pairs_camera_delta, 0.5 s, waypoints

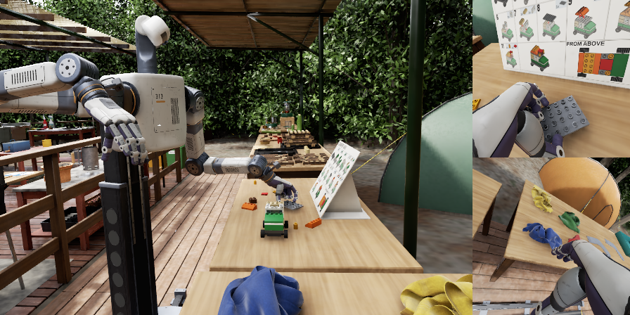R -254 0 812, 4 99 15, 88 4 -47, 96, tips 15 -12 123, 21 106 124, 4 106 125, -13 107 122, -28 104 102. L 232 205 1580, 24 96 -15, -81 12 -58, 36, tips 16 -12 112, 15 -81 111, 6 -43 71, -10 -40 63, -21 -39 57. Base. Camera 468, -4 -99 -15

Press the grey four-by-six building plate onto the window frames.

R: position x=+0 y=+0 z=+0 | L: position x=-1 y=-41 z=-6 rotation rx=+0.0 ry=+0.0 rz=-0.1 grip=-15 thumb thumb_x=+0 thumb_y=-11 thumb_z=-3 index index_x=+1 index_y=+10 index_z=-2 middle middle_x=+0 middle_y=+0 middle_z=-6 ring ring_x=+0 ring_y=-1 ring_z=-4 little little_x=+0 little_y=-1 little_z=-4 | base forward=+0 left=+0 turn_left=+0.0
